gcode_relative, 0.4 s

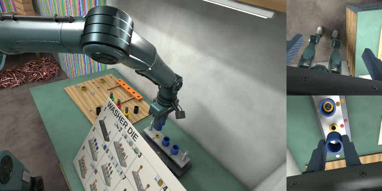R -23 -708 126, 1 0 -100, -38 93 0, 29. L 457 -15 438, 0 0 -100, 0 -100 0, 110. Base. Camera -429 -430 637, 72 -33 -62, -33 -94 12

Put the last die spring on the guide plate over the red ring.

T1 G91 G1 X-4.5 Y-1.4 Z-7.4 A0.0 B0.0 C0.0 S19.8
